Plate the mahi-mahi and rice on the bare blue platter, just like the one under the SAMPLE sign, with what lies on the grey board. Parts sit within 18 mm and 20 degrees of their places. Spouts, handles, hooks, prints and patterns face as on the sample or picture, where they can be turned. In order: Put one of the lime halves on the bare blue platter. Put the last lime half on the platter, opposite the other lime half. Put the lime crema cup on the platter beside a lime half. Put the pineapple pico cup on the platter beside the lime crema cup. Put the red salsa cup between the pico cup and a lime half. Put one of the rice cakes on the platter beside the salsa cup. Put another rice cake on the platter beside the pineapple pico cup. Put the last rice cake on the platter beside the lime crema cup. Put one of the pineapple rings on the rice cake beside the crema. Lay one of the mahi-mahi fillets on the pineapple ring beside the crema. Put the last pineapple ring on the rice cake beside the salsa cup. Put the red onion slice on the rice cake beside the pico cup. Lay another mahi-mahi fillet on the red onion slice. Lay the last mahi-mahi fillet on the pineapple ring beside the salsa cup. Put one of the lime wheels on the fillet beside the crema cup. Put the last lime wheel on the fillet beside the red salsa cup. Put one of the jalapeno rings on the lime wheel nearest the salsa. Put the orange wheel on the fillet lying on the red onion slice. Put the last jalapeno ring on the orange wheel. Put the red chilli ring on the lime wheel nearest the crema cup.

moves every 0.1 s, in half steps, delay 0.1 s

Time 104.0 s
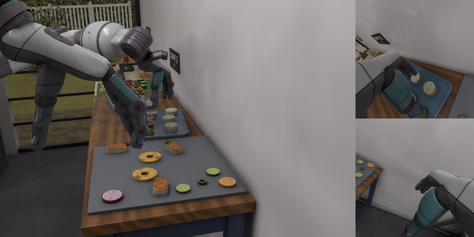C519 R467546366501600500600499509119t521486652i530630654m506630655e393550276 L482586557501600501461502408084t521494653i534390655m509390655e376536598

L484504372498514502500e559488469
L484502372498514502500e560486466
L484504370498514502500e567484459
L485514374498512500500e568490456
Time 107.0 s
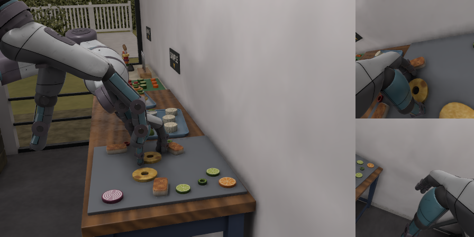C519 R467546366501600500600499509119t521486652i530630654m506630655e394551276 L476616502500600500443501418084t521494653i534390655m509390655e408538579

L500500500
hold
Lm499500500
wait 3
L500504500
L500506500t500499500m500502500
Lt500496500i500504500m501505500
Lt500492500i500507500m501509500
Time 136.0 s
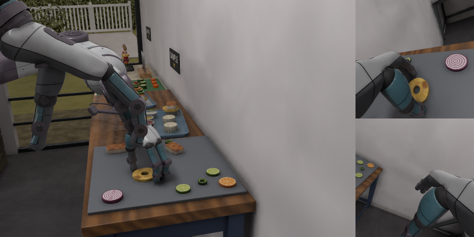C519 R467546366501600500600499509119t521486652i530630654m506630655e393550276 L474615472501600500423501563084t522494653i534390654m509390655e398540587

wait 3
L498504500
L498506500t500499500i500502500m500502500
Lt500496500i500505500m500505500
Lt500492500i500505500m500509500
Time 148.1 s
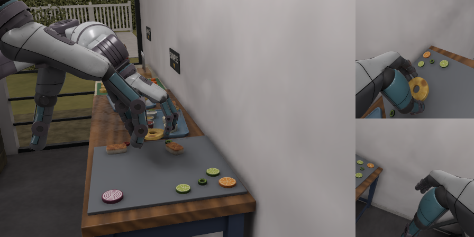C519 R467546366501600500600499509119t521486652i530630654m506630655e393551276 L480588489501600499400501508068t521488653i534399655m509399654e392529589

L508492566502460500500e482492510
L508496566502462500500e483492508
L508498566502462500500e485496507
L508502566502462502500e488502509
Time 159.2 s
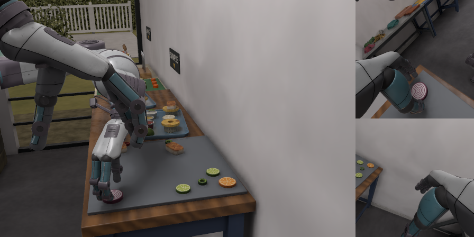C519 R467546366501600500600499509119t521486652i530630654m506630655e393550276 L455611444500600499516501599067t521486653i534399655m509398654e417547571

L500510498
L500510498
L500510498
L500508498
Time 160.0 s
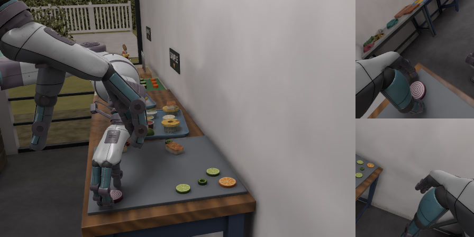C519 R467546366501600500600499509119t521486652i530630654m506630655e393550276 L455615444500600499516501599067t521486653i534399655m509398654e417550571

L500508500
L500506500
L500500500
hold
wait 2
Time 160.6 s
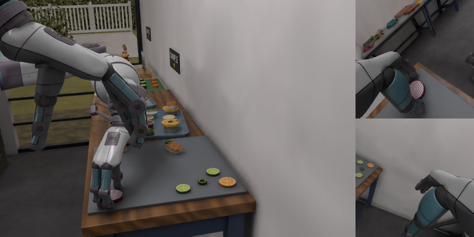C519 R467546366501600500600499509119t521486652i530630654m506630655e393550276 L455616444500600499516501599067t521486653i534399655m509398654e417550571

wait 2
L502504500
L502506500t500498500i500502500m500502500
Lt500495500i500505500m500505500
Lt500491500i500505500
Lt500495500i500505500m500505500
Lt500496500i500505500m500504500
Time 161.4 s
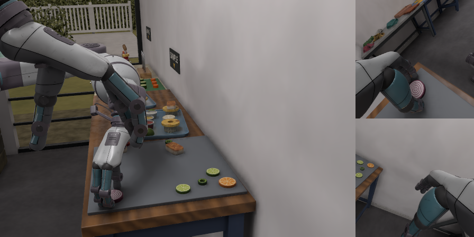C519 R467546366501600500600499509119t521486652i530630654m506630655e393550276 L455616444500600499516500599059t522482653i534403655m509403654e417551571

Lt500496500i500505500m500504500
Lm500503500
Lt500495500
Lt500499500i500501500m500499500
Lt500498500m500501500
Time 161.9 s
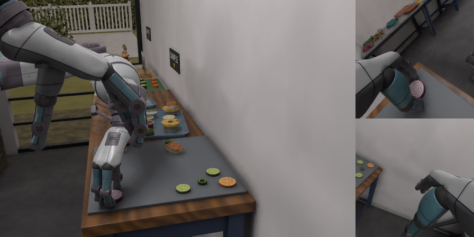C519 R467546366501600500600499509119t521486652i530630654m506630655e393550276 L455616444500600500516500599053t522481654i534408655m509407654e417550571

Lt500497500i500502500
L500500500
L500496500
L500490500m500502500
L500486500i499502500
L500478500t500497500
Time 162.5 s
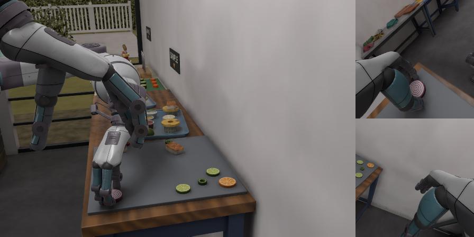C519 R467546366501600500600499509119t521486652i530630654m506630655e393550276 L455615444500600500516500599051t522480654i534409655m509408654e417550571

L500470500
L500462500
L500462500e500478498
L500476500
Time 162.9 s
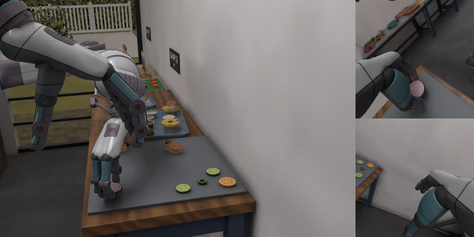C519 R467546366501600500600499509119t521486652i530630654m506630655e393550276 L455609444500600499516501599050t522479654i533409655m509408654e417548571

hold
hold
hold
L500486502
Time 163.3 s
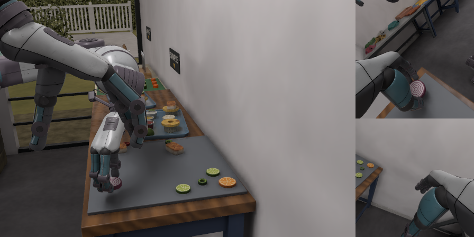C519 R467546366501600500600499509119t521486652i530630654m506630655e393550276 L455606444500600499516501599050t522479654i533409655m509408654e417546571

L501470504
L502452510500496500500
L504442520500490500500e481466516
L510436545500484500500
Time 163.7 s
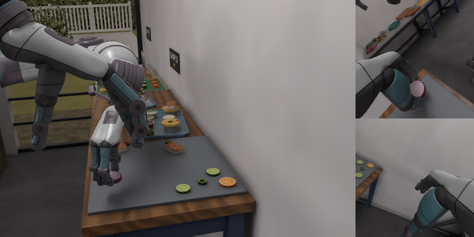C519 R467546366501600500600499509119t521486652i530630654m506630655e393550276 L455600445500600499515501599050t522479654i533409655m509408654e416544572

L515440570500478500500
L521456596500476500500e433488558
L524476611500476502500e422498562
L526490619500476502500e419502559
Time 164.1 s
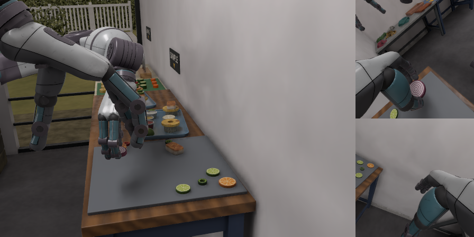C519 R467546366501600500600499509119t521486652i530630654m506630655e393550276 L458588459500600499501501600050t522479654i533409655m509408654e405539581

L527498621500478500500e421508552
L529502621502478500500e424514547
L529502621502476500500e427512541
L527502621502476502500e430508536
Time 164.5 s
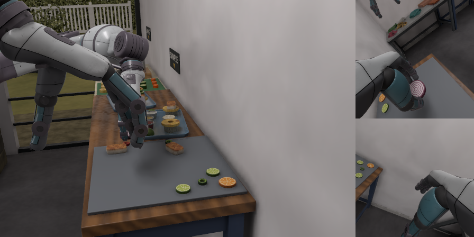C519 R467546366501600500600499509119t521486652i530630654m506630655e393550276 L464587484500600499484501599050t522479654i533409655m509408654e388541593

L527500621502476500500e435508531
L526500619502476500500t499498499i500501500e438508526
L527500621502476500500e444508523
L529500621500478500500e451508519
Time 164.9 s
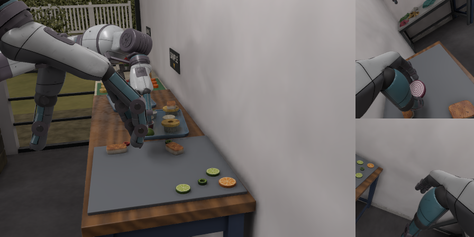C519 R467546366501600500600499509119t521486652i530630654m506630655e393550276 L469587510500600499466501594050t521479654i533409655m509408654e373543600

L529500621500478500500e456506514
L528500619502476500500e462506512
L526500619502476500500e467506509
L528500619502476500500e473504508
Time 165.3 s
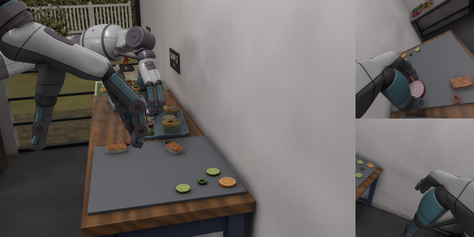C519 R467546366501600500600499509119t521486652i530630654m506630655e393550276 L475587536500600499451501587050t521479653i533409655m509408654e363544604

L529500621502476500500e479502505
L529500621502476500500e485502505
L528502619502476500500e490502502
L526514617502476500500e494504501
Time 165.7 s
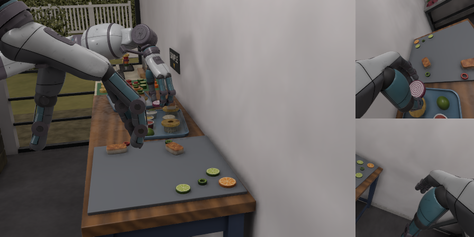C519 R467546366501600500600499509119t521486652i530630654m506630655e393550276 L481587562500600499436501577050t521479653i533409655m509408654e359545605

L525526613502478500500e498506500
L521546594502482500500e502510500
L517560566502486500500e500514500
L510566537e500514500
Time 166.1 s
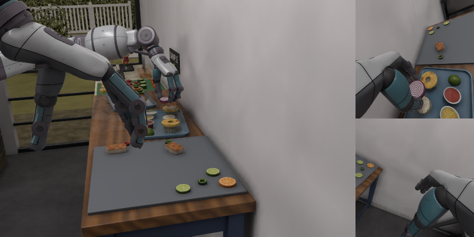C519 R467546366501600500600499509119t521486652i530630654m506630655e393550276 L486592585500600498425501566050t521479653i533409655m509408654e358547605

L503558516
L500542502
L500528500
Lt501497500
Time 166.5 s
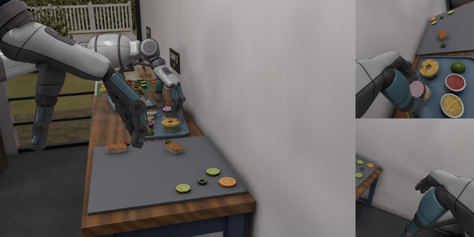C519 R467546366501600500600499509119t521486652i530630654m506630655e393550276 L487604591500600499423501564050t521479653i533409655m509408654e358549605

L502504500
hold
hold
L498506500
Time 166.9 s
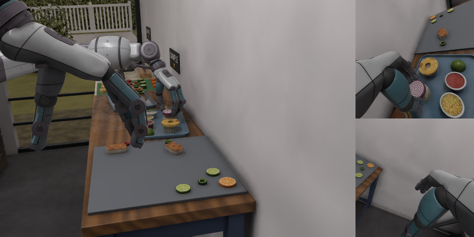C519 R467546366501600500600499509119t521486652i530630654m506630655e393550276 L487606591500600499423501564050t521479653i533409655m509408654e358550605

L498514500
L500516500
L500512500t500498500
L500508500t500499500m500501500
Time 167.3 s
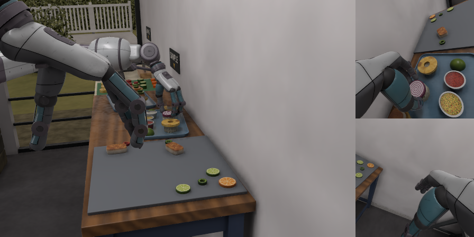C519 R467546366501600500600499509119t521486652i530630654m506630655e393550276 L487608591500600499423501564050t521479653i533409655m509408654e358550605

Lt500501500i500499500m500499500
hold
L500500500t500501500i500498500m500499500
Lt500501500m500499500
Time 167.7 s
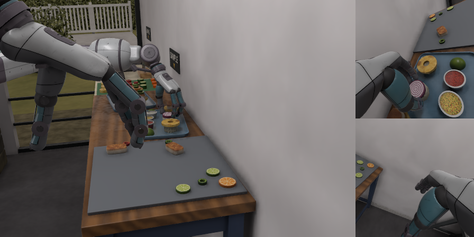C519 R467546366501600500600499509119t521486652i530630654m506630655e393550276 L487609591500600499423501564052t521480653i533408655m509407655e358551605

Lt500503500i500497500m500497500
Lt500506500i500492500m500493500
L500496500t500504500
L500490500t500501500i500496500
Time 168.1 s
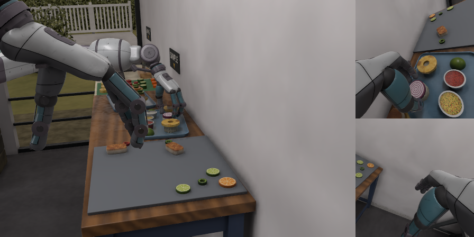C519 R467546366501600500600499509119t521486652i530630654m506630655e393550276 L487609591500600499423501564059t521483653i533404655m509404655e358551605

L500478500
L500466498
L501454494500496500500
L501442485500488500500
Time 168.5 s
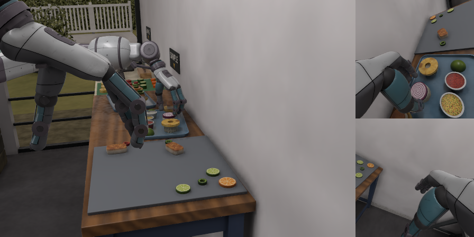C519 R467546366501600500600499509119t521486652i530630654m506630655e393550276 L487605591500600499423501564064t521484653i533400655m509400655e358550605

L504436472502478500500t500496500i500503500m500503500e486478503
L506438454502468500500t500494500i500505500m500505500
L507448437500462500500i500505500m500505500
L506466425500460500500i500501500m500501500
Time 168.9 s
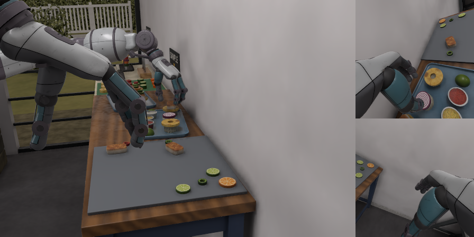C519 R467546366501600500600499509119t521486652i530630654m506630655e393550276 L488592585500600500414500551058t521481653i533403655m509403655e356546606

L509480418500460500500t500501500i500502500m500501500
L510490414500462500500t500499500m500501500
Re500498500 L510496414500462498500m500502500e519484494
L510500414502460498500m500501500
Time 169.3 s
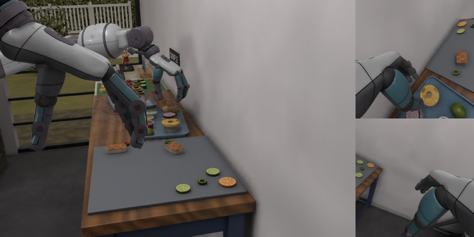C519 R467546366501600500600499509119t521486652i530630654m506630655e393550276 L490587568500600500403500525054t521479653i533406655m509405655e356545606

L508498414502460500500
L508500414500460500500
L510502416500460500500e555482482
L510502416500460500500e566478475
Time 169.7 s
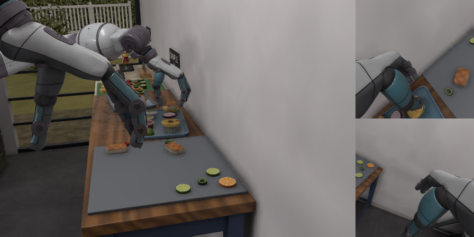C519 R467546366501600500600499509119t521486652i530630654m506630655e393550276 L491587550501600500400501496052t521478653i533406655m509406655e364541603

L510502414500460500500e573474470
L510508414500460500500
L509518418502462500500
L508534425502462500500
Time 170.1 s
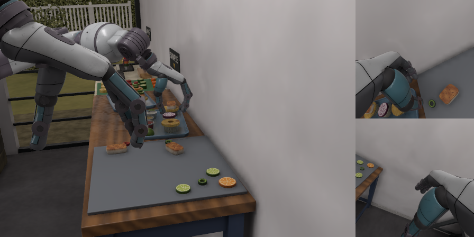C519 R467546366501600500600499509119t521486652i530630654m506630655e393550276 L493588532501600500406500467052t521478653i533406655m509406655e379537597

L506548435500464500500
L506562452500472500500e563506462
L503564469500482500500e545510472
L500556484500492500500
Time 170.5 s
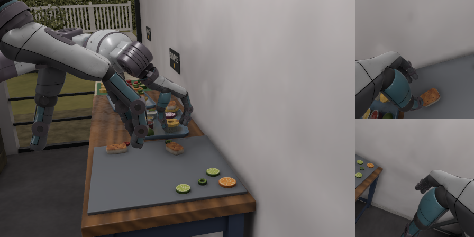C519 R467546366501600500600499509119t521486652i530630654m506630655e393550276 L495597518501600500417501444052t521478653i533406655m509406655e395537589

L499544494500498500500
L498534500
L500518500
L500508500
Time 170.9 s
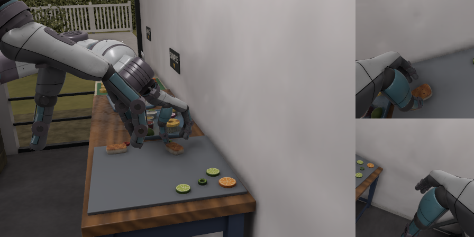C519 R467546366501600500600499509119t521486652i530630654m506630655e393550276 L495607516501600500419501441052t521478653i533406655m509406655e398541587

hold
L500500500
hold
L500508500
L500522500500504500500
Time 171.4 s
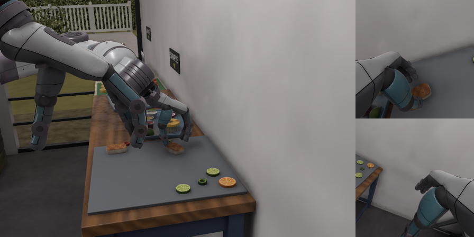C519 R467546366501600500600499509119t521486652i530630654m506630655e393550276 L495608516501600500419501441052t521478653i533406655m509406655e398541587

L502532500500506500500t500497500i500504500m500503500
L500528500t500499500i500502500m500501500e498506502
L500518500t500496499i500503499m500502499
L500506500t500498500m500502500
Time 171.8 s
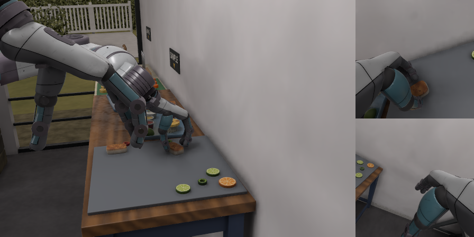C519 R467546366501600500600499509119t521486652i530630654m506630655e393550276 L495614516500600500418501443048t521477653i533409655m509408655e398543587

Li500502500m500501500
Lt500498500i500502500m500501500
Lm500502500
Lt500496500i500504500m500505500
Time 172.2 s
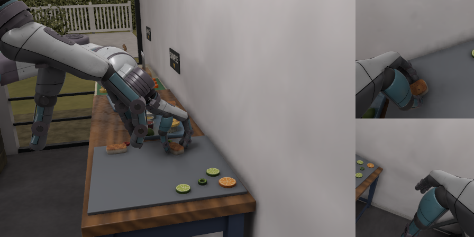C519 R467546366501600500600499509119t521486652i530630654m506630655e393550276 L495614516501600500418501443043t521474653i533411654m509409654e398543587

Lt500496500i500504500
Lt500496500i500504500m500505500
Lt501500500i501500500m500499500
Lt500497500i500501500m500500499
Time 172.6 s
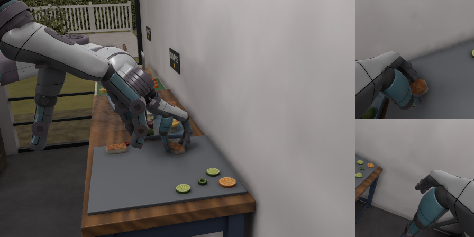C519 R467546366501600500600499509119t521486652i530630654m506630655e393550276 L495614516501600500418501443036t521471653i534415655m509414654e398543587

L500494500
L500488500i499502500m500502500
L500476500t500497499i500503499
L500464500m500503500
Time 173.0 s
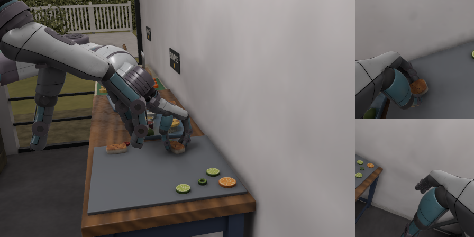C519 R467546366501600500600499509119t521486652i530630654m506630655e393550276 L495613516501600500418501443036t521471653i533414655m509414654e398543587

L500458500t500496500
L500462500t501496500e500482498
L500478498e500484498
hold
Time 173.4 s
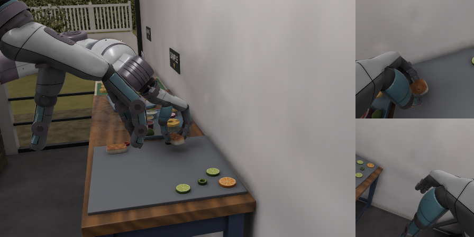C519 R467546366501600500600499509119t521486652i530630654m506630655e393550276 L495605516501600500418501443036t521471654i534415654m509415654e397540587

L500500500
hold
hold
hold
L500486502
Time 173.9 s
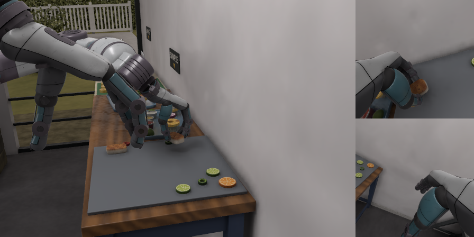C519 R467546366501600500600499509119t521486652i530630654m506630655e393550276 L495605515501600500418501443036t522471654i534415654m509415654e397539587

L501472504
L498454511500504500500
L496444521500508502500
L493440544500512500500e456482524
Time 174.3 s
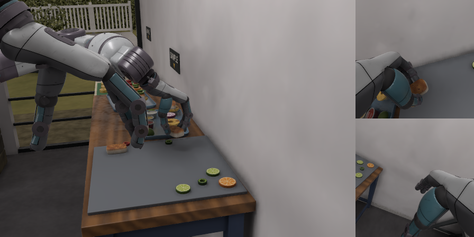C519 R467546366501600500600499509119t521486652i530630654m506630655e393550276 L495597517501600500417501445036t522471654i534415654m509415654e396538588

L493446569500516500500e434486537
L491460590498520500500e423502541
L489476601498520500500e417514543
L488492605500518500500e415520541
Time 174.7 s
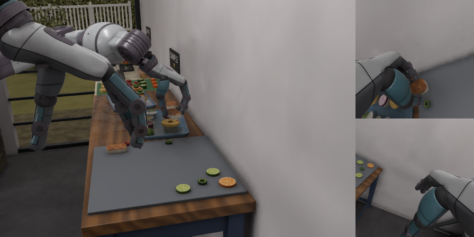C519 R467546366501600500600499509119t521486652i530630654m506630655e393550276 L493588532500600500410500456036t522471654i534415654m509415654e384535595

L488498605500518500500e421518534
L488500605500518500500e426520528
L488498603500520500500e429516524
L488502605500520500500
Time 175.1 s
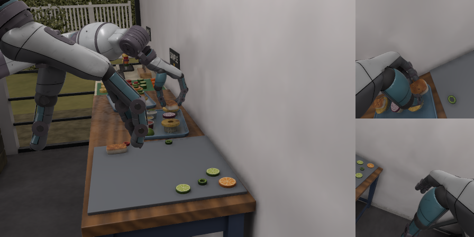C519 R467546366501600500600499509119t521486652i530630654m506630655e393550276 L491587555500600501405500468036t522471654i534415654m509415654e367539602

L488500605498518500500
L488506605498518498500
L489516601500518498500
L491530588500514500500e467512507
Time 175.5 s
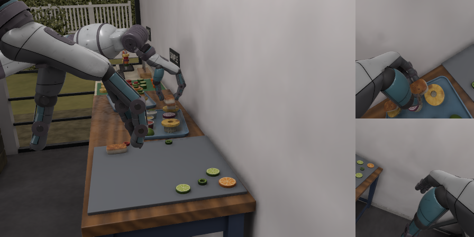C519 R467546366501600500600499509119t521486652i530630654m506630655e393550276 L488588577500600500402500482036t522471654i534415654m509415654e354544606

L491544572500510500500e477510505
L494552546e482510504
L497554523e490510502
L500538508
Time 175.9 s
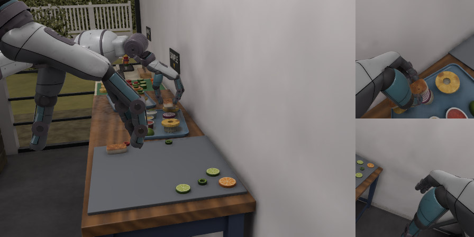C519 R467546366501600500600499509119t521486652i530630654m506630655e393550276 L487597591500600500401500488036t522471654i534415654m509415654e348546607

L500526502
L500514498
L500504498
hold
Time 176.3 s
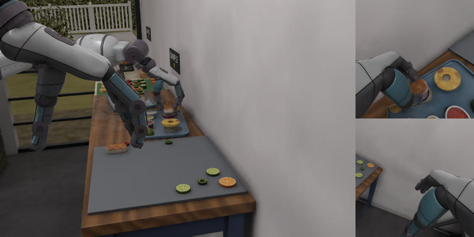C519 R467546366501600500600499509119t521486652i530630654m506630655e393550276 L487602591501600500401501488036t522471654i534415654m509415654e348547607

hold
L500508500
L500516500500502500500
L500518500
L500512500m500501500
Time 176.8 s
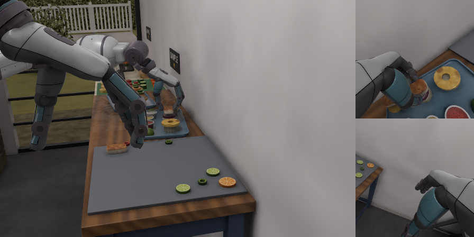C519 R467546366501600500600499509119t521486652i530630654m506630655e393550276 L487604591501600500401501489036t522471654i534415654m509415654e348548607

L500508500t500499500i500501500
Lt500501500i500499500m500499500
hold
L500500500t500501500i500499500m500499500
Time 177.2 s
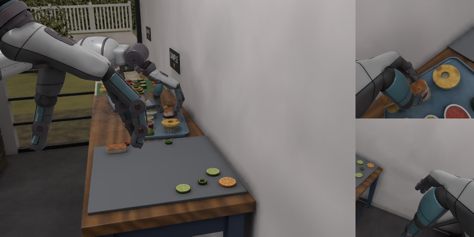C519 R467546366501600500600499509119t521486652i530630654m506630655e393550276 L487606591501600500401501489037t522472654i534415654m509414654e348548607

Lt500501500i500499500m500499500
Lt500503500i500497500m500497500
Lt500505500i500495500m500495500
L500496500t500501500i500498500m500498500
